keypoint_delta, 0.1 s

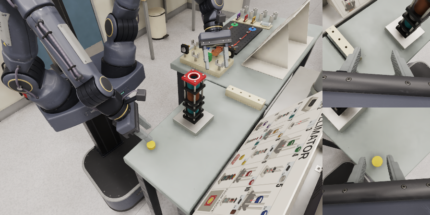R -96 541 418, 47 88 6, 12 0 -99, 40. L 162 486 668, 4 74 -68, -100 0 -5, 59. Base. Camera 630, -7 72 69, 100 9 0

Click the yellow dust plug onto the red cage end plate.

R499514500501500500501500500 L499509509512494490511494500 B500500500
